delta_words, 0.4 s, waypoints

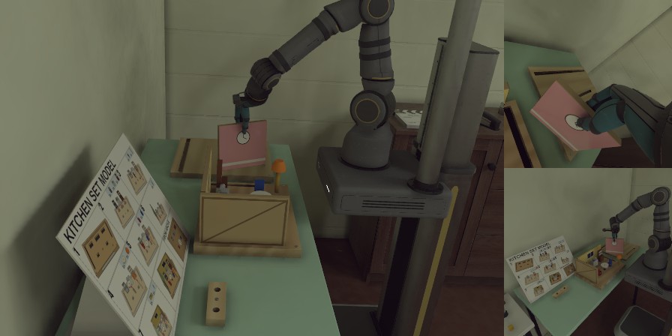R 2 462 1302, 2 100 2, -40 -1 92, 8, tips 13 31 104, 18 51 105, 3 51 105. Base. Camera 621, 2 41 91, 100 -6 0

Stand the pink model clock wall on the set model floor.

R left 19 near 50 tipaway 1 cw 19 close 8t501510497i500494498m500496498 B500500500
